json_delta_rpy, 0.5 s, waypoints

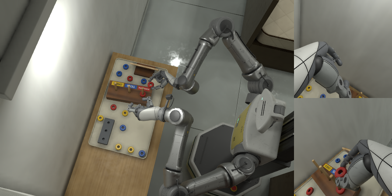R 653 -76 952, 67 45 -59, 56 -83 0, 18, tips 15 26 134, 17 72 136, 7 49 68, -11 47 60. L 663 134 1189, 58 -58 -57, -71 -71 0, 27, tips 15 -21 123, 16 -81 124, 7 -47 80, -11 -43 71. Camera 484 617 2517, 10 -36 -93, -95 -32 2

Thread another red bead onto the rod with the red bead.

{"right": {"position": {"x": 33.9, "y": 21.2, "z": -4.8}, "rotation": {"roll": 0.4, "pitch": -0.1, "yaw": 1.3}, "grip": 0.02, "thumb": {"thumb_x": 0.9, "thumb_y": 11.2, "thumb_z": -2.2}, "index": {"index_x": 1.4, "index_y": -11.9, "index_z": -2.9}, "middle": {"middle_x": 0.0, "middle_y": -0.7, "middle_z": 0.5}, "ring": {"ring_x": 0.0, "ring_y": -0.6, "ring_z": 0.1}}, "left": {"position": {"x": -0.9, "y": -0.1, "z": 0.6}, "rotation": {"roll": 0.0, "pitch": -0.1, "yaw": 0.0}, "thumb": {"thumb_x": 0.0, "thumb_y": -0.4, "thumb_z": 0.0}, "index": {"index_x": 0.0, "index_y": -0.7, "index_z": -0.7}, "middle": {"middle_x": 0.0, "middle_y": 0.0, "middle_z": 0.1}, "ring": {"ring_x": 0.0, "ring_y": -0.1, "ring_z": -0.6}}}
